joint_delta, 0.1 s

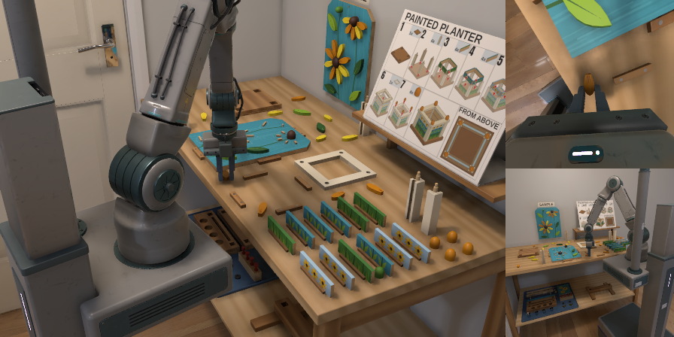R joints -14 27 24 130 -25 26 -4, 371 214 23, 1 0 -100, 88 -48 1, 18. Torso joints 470. Base. Camera -302 -877 739, 50 72 -48, 82 -57 -1

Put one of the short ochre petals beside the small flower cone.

R529471529466548561482482
